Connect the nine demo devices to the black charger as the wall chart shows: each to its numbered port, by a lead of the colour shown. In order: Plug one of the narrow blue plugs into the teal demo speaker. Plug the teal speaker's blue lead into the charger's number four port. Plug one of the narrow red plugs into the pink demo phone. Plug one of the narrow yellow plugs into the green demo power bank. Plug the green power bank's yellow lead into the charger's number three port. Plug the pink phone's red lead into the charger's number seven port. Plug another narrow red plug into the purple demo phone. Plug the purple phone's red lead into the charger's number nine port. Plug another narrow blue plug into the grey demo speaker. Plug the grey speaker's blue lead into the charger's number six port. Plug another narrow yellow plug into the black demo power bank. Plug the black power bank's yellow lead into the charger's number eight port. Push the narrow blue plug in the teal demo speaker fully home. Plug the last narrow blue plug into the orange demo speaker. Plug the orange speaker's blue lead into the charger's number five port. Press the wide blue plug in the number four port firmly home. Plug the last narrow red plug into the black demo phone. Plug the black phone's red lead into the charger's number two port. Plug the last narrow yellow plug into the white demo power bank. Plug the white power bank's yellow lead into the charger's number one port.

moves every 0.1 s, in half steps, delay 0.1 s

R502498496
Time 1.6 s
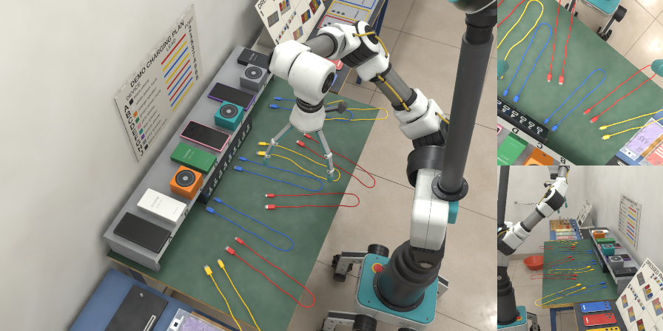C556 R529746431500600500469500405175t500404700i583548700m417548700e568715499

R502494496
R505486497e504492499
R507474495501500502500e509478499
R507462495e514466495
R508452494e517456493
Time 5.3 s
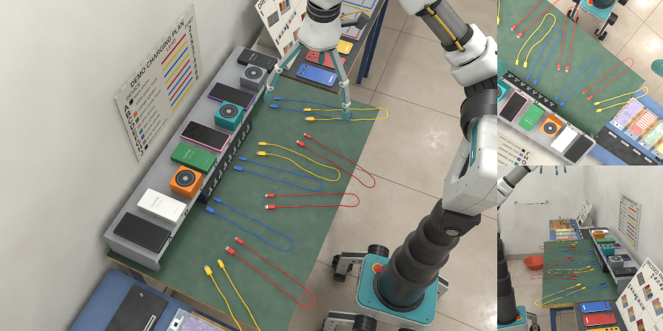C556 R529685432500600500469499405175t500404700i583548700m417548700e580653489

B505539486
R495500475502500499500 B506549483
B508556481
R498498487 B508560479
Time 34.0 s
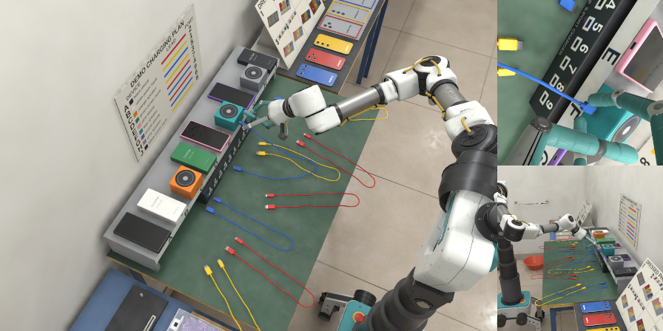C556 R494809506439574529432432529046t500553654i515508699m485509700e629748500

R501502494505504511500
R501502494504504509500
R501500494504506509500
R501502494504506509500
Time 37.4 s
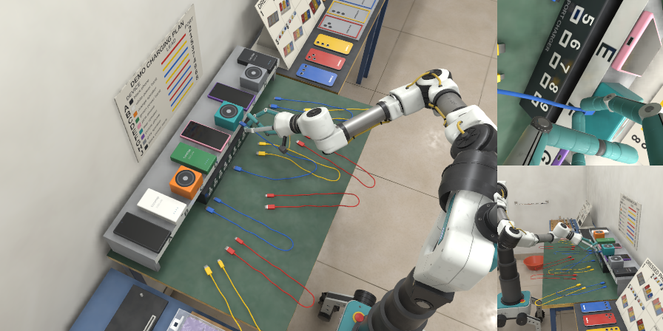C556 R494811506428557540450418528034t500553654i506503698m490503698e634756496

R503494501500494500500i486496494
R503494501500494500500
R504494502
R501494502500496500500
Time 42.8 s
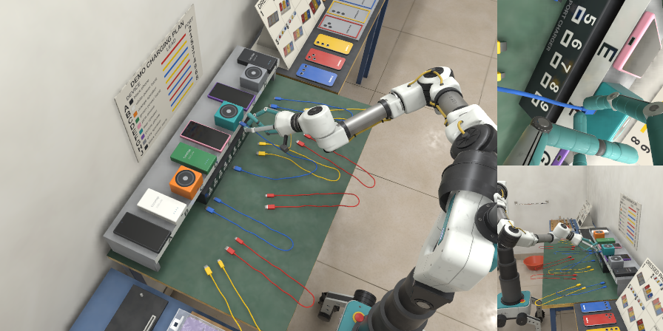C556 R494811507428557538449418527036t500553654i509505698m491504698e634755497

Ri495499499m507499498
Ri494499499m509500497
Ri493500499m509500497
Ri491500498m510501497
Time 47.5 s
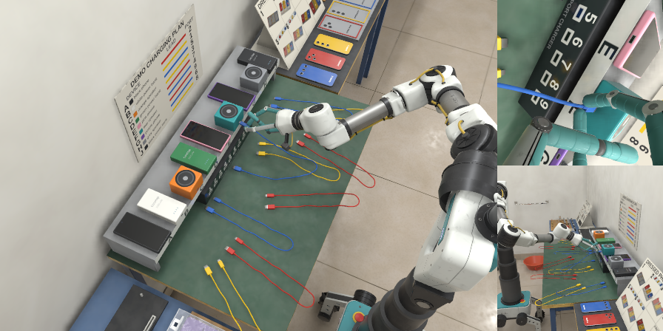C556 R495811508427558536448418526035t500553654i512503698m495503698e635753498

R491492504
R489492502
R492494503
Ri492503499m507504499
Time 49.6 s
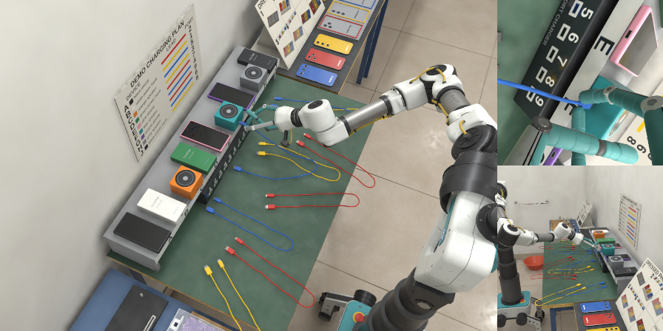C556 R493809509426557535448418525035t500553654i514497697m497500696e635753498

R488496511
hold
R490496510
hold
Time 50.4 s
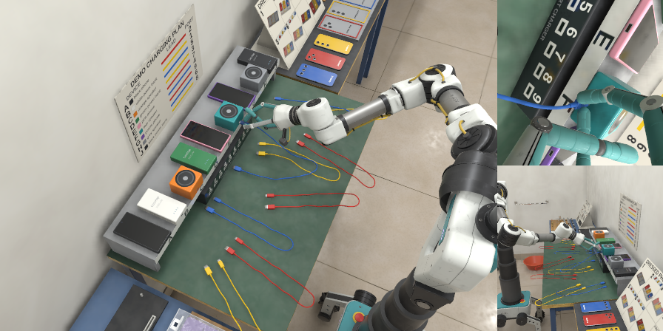C556 R492809511426557536449418525034t500553654i512501697m500505696e634753498

Ri497500499m505501498
Rm505501498
R501498494
R508498490
R514498485
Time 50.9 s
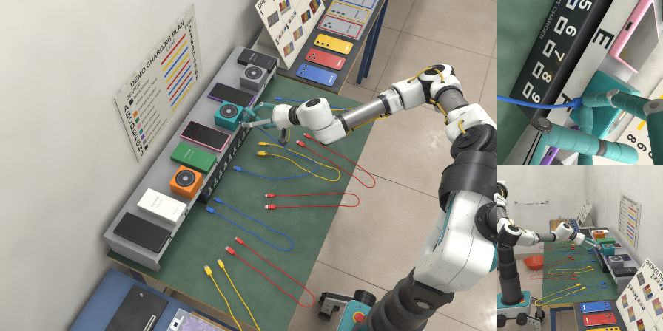C556 R492809511426557536449418525036t500553654i512502697m503506696e634753498

R519498482
R520498484
R515498487
hold
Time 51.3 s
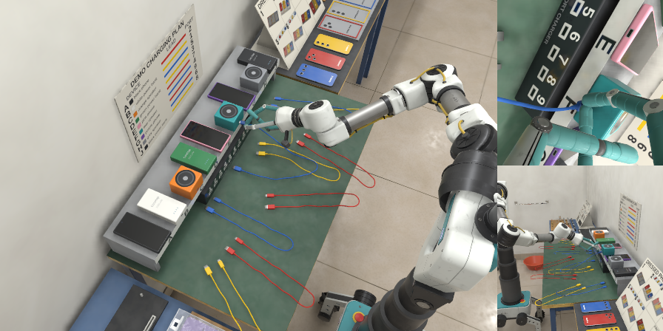C556 R495809508426557536449418525036t500553654i512502697m503506696e636753498

hold
hold
Ri503507502m486501504
Rm486500503
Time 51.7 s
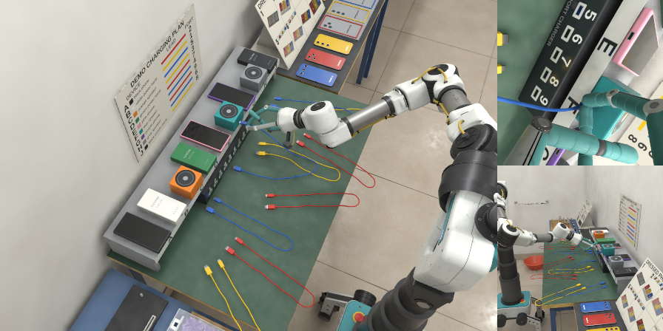C556 R495810508426557536449418525035t500553654i512504698m501506696e637753498

Rm487501503
Rm492503501
hold
hold
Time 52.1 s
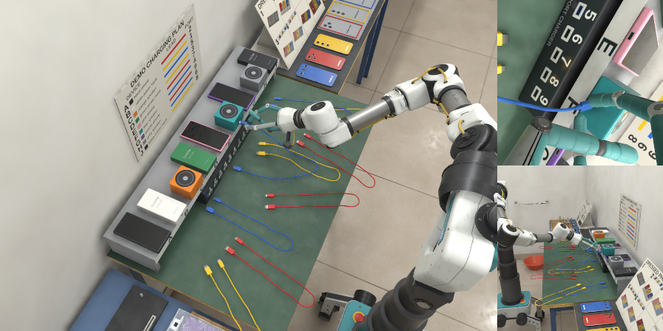C556 R495810508426557536449418525046t500553654i515509699m486508699e637753498

hold
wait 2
R500498500500496500500
R501500502500492500500
R502502506502490499500
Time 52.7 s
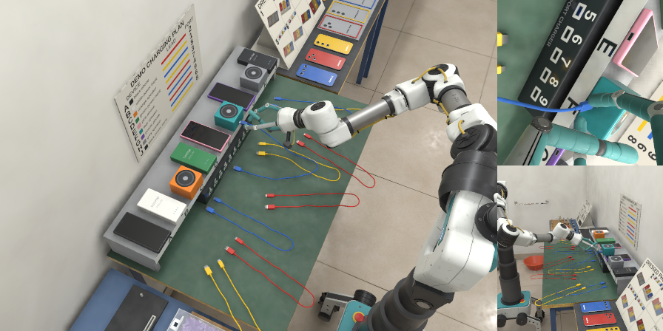C556 R495810508426557534448418524046t500553654i515509699m485509699e637752498

R503502505500490500500
R502502506500490500500
R502504503500490500500
R502506503500492500500
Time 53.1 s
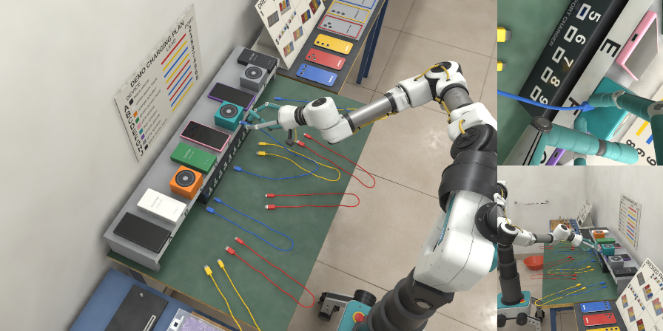C556 R495811509424557530447418521046t500553654i515509699m485509699e639751498

R501508502500494500500
hold
hold
R501498497
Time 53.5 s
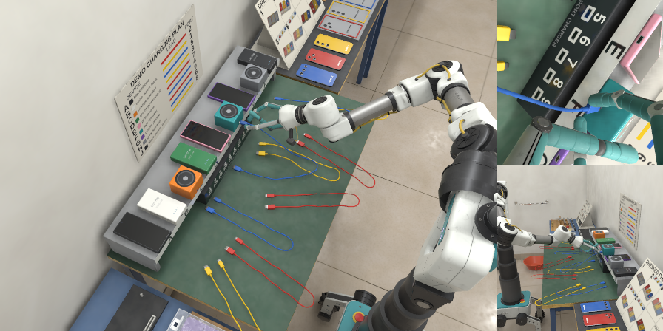C556 R495812510423557528446418520046t500553654i515509699m485509699e639750498

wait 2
Ri494496498m506496498
hold
Ri494497499m506497499
Ri495498499m505498499
Ri495498499m505498499
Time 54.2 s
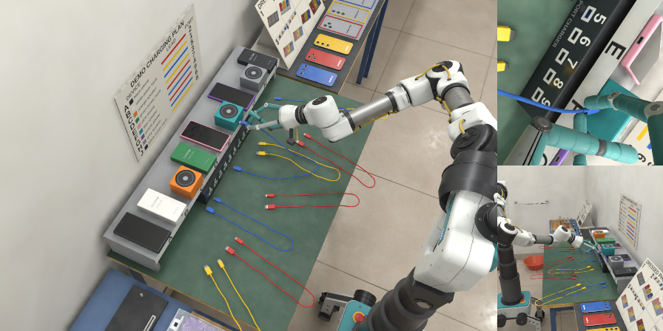C556 R495812510423557528446418520037t500553654i510505698m491505698e639750498

Ri494499499m505497499
Rm505497499
Rm506497498
Rm508497497
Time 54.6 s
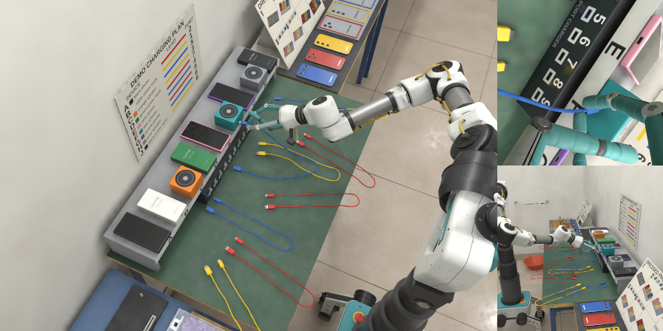C556 R495812510423557528446418520036t500553654i510504698m492504698e639750498

Rm508498497
Rm508498497
hold
hold
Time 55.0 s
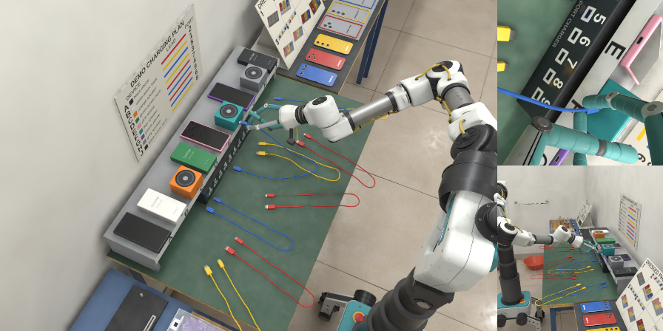C556 R495812510423557528446418520035t500553654i510504699m493504698e639750498

R499498496m511494496
R499496496500502500500
R498496494500504500500m512494495
R498496494500506500500m513494494
R500496493m514495494
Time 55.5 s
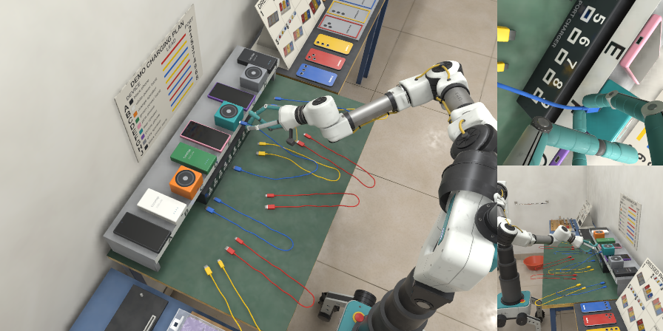C556 R495812509423557529446418520034t500553654i511503699m495502698e639751498

R498496494500504500500m514496494
R499496496500506500500
R498494494
R498494494500506500500
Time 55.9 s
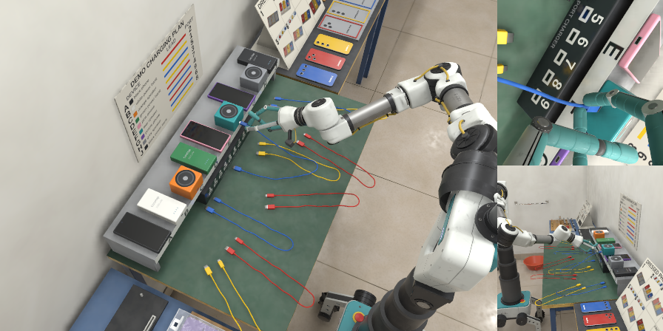C556 R495812509424557531447418522033t500553654i513503699m498501697e638752498

hold
R498496494502506499500
R498496494
R498496494500506500500
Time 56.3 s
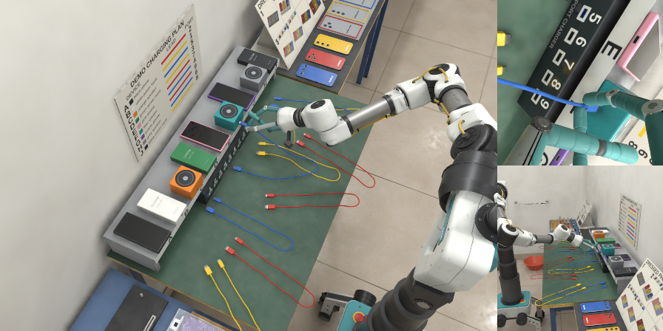C556 R495811508425558533447418523033t500553654i513503699m499501696e637753498

R498494494e496498501
R497494495501504502500e494498502
R493494497501504502500
R493494500
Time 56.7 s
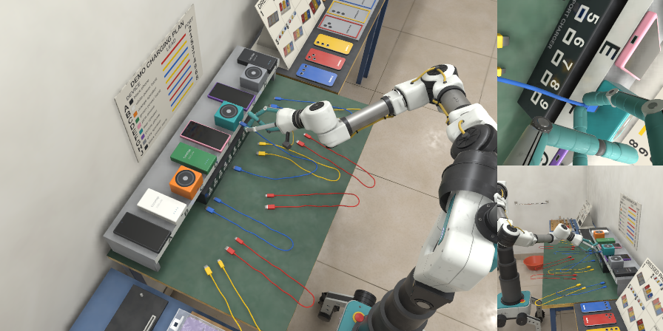C556 R494811508426557535448418524032t500553654i513502699m500500696e636753498

R491492504
hold
R493494505
Rm498505503
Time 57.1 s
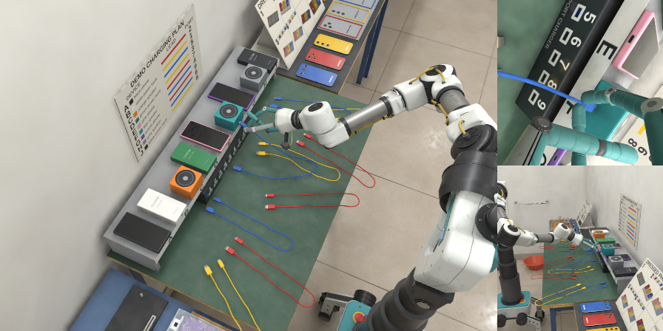C556 R493811508426557535448418525034t500553654i514500698m501497694e635753498

Rm497508504
Ri491504499m498510504
Rm499512503
hold
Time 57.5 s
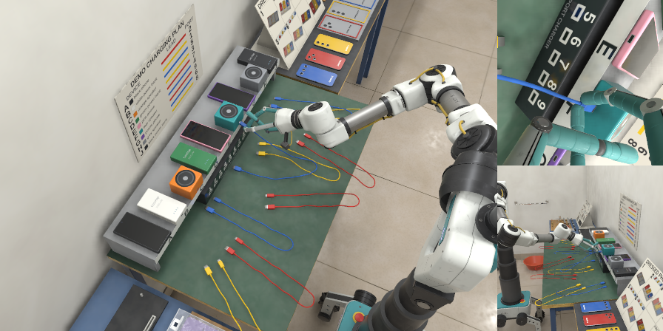C556 R494811508426557535448418525033t500553654i513500699m499497696e635753498

R498496504m500510503
R501496504
R502494506
R501492509
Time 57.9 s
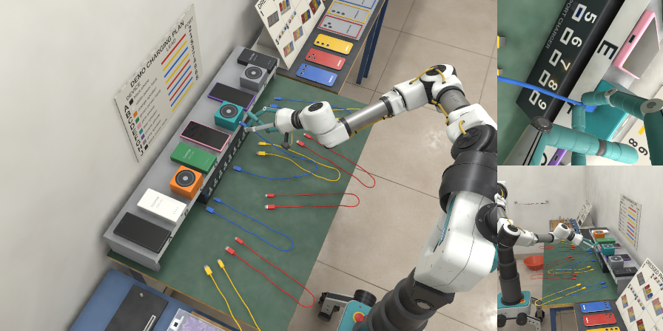C556 R494811508426557535448418525033t500553654i513501699m499499697e635753498

R497490509
R492490510
R490490510
hold
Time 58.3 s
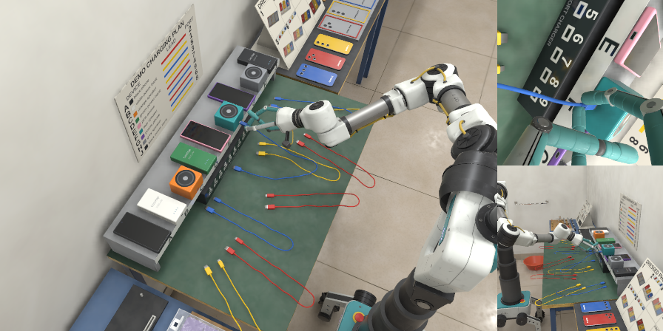C556 R494810509426558535448418525033t500553654i513500699m498499697e636753498

hold
hold
R487494506
R484494509
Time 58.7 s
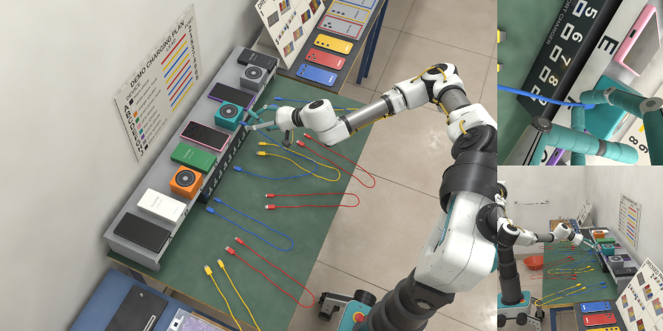C556 R494810509426558535448418525034t500553654i513498698m498498697e635752498

R484494509
hold
hold
hold
